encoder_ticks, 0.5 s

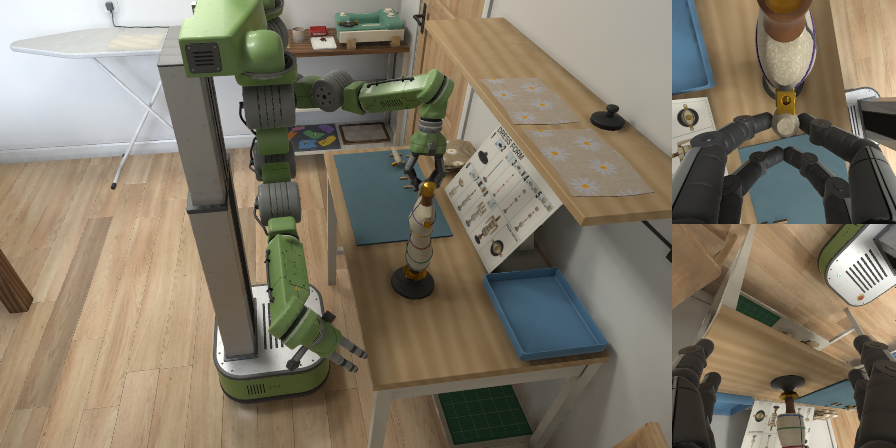R joints 89 -6 83 13 145 145 -92, 178 -568 121, 36 37 -86, -64 76 6, 126, tips 18 -74 147, 18 74 147, -18 74 147, -18 -74 147. L joints -42 29 67 17 62 -133 81, 470 -225 289, -6 -24 -97, -97 24 0, 19, tips 19 18 147, 18 -17 147, -18 -6 146, -18 6 146. Torso joints 757. Base. Camera 84 -1189 1049, 12 74 -67, 99 -15 1
3063,1984,2990,2194,3703,3695,1005,126,18,-74,147,18,74,147,-18,74,147,-18,-74,147,1575,2375,2812,2239,2758,533,2969,19,19,18,147,18,-17,147,-18,-6,146,-18,6,146,757,0,0,2048

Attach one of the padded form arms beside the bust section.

3063,1984,2990,2194,3703,3695,1005,126,18,-74,147,18,74,147,-18,74,147,-18,-74,147,1580,2382,2833,2220,2773,514,2980,4,19,11,145,18,-6,143,-18,2,142,-18,-2,142,758,0,0,2048
